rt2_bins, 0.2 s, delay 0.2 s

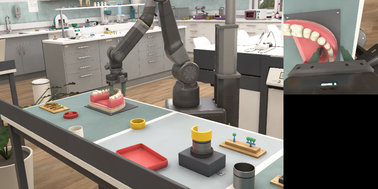R 420 44 49, 0 0 -100, -71 -70 0, 65. Base. Camera 228 1702 515, 4 -96 -27, -100 -3 -5

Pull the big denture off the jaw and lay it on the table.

0 128 128 128 128 129 128 191 128 128 128
